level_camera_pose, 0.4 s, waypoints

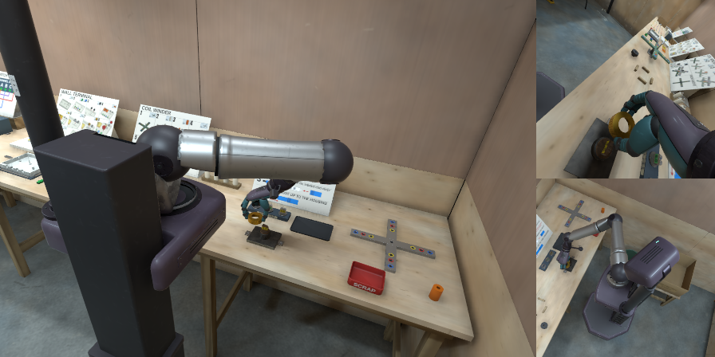R -1 694 924, 0 100 -1, -95 0 32, 46, tips 14 16 124, 24 77 125, 6 77 125, -10 42 56, -22 41 51. Base. Camera 786, 3 50 87, 100 -7 0
R500673481500600499405500532046t500500500i500500500m500500500r500500500l500500500 B500500500

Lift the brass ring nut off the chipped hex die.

R486679485500600499435501576031t504530492i498485497m499485496l501499500
